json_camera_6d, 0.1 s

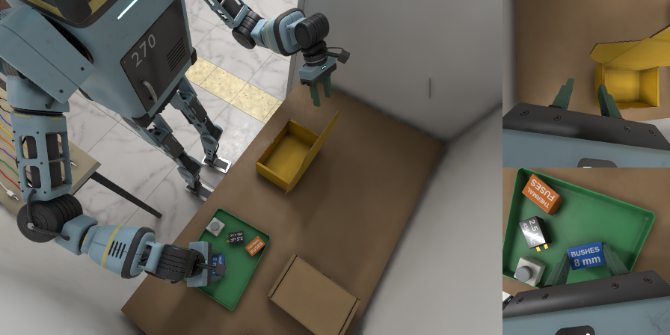R -103 295 803, 37 35 86, 4 92 -40, 59. L 228 -222 852, 31 71 63, -74 60 -32, 45. Base. Camera 876, -4 -39 -92
{"right": {"position": [-0.103, 0.295, 0.803], "rotation": [0.926, -0.183, -0.329, 0.040, 0.917, -0.397], "gripper": 0.059}, "left": {"position": [0.228, -0.222, 0.852], "rotation": [0.603, 0.363, -0.711, -0.736, 0.598, -0.319], "gripper": 0.045}, "base": [0.000, 0.000, 0.000]}

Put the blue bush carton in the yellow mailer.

{"right": {"position": [-0.104, 0.288, 0.786], "rotation": [0.927, -0.183, -0.328, 0.041, 0.917, -0.397], "gripper": 0.057}, "left": {"position": [0.228, -0.222, 0.852], "rotation": [0.603, 0.363, -0.711, -0.736, 0.598, -0.319], "gripper": 0.045}, "base": [0.000, 0.000, 0.000]}
